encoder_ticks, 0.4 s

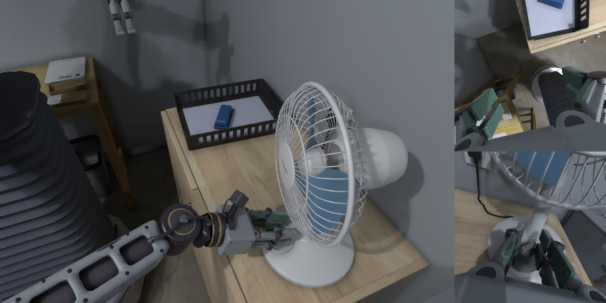R joints 6 70 -26 105 -4 -31 78, 664 -483 69, 92 -12 -38, -13 -99 0, 30. L joints 100 51 -80 114 -77 103 -114, 477 168 304, 0 0 -100, 0 -100 0, 112. Torso joints 318. Camera 439 -749 612, 26 68 -69, 93 -37 -1
2113,2847,1750,3243,2005,1700,2939,30,3182,2626,1136,3349,1171,3221,747,112,318

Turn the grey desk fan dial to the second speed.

2153,2722,1750,3259,1950,1442,2943,20,3183,2626,1136,3350,1171,3221,748,112,318
